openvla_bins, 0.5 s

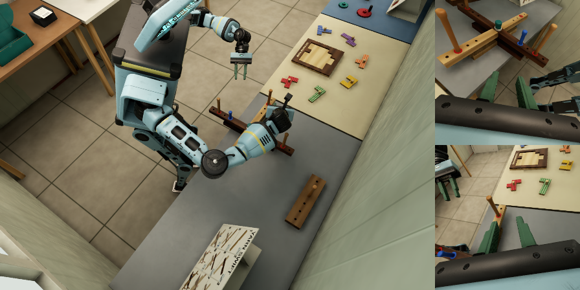R 282 -175 1278, 20 -41 89, 98 16 -14, 34. L 119 -355 1474, -5 100 6, -100 -5 7, 34. Base. Camera 1240, -4 -50 -86

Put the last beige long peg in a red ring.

144 194 64 130 164 185 78 128 128 128 128 128 128 78 128 128 128
